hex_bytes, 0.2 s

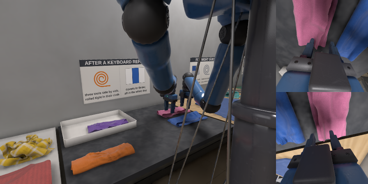R 347 339 1072, -5 99 9, -51 -10 86, 50. L 211 339 993, -4 100 6, 51 7 -86, 52. Base. Camera 388, -1 20 98, 100 4 0

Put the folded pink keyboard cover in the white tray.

8217F788085F80B8027788157F38857CA7F1800715800800800
